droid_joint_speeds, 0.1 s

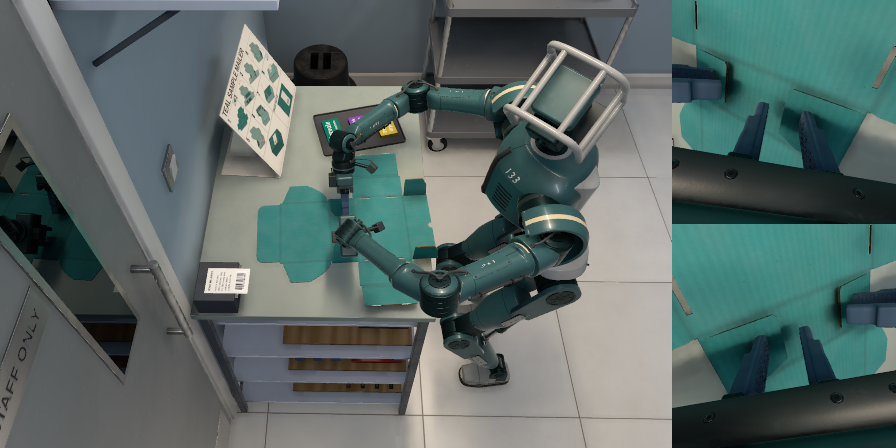R joints 74 27 -75 76 -83 74 -141, 538 -43 32, -4 50 -86, -7 86 50, 32. L joints 95 32 -109 84 -62 51 -136, 530 63 32, 4 -50 -87, -6 86 -50, 32. Torso joints 347. Base. Camera 517 1005 1438, 3 -58 -82, -100 -3 -1

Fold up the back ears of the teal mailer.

[0.15, 0.14, 0.09, 0.13, 0.10, 0.18, 0.04, 0.71, 0.17, 0.15, 0.06, 0.14, 0.04, 0.15, 0.04, 0.71, 0.000, 0.000, 0.000, 0.00]
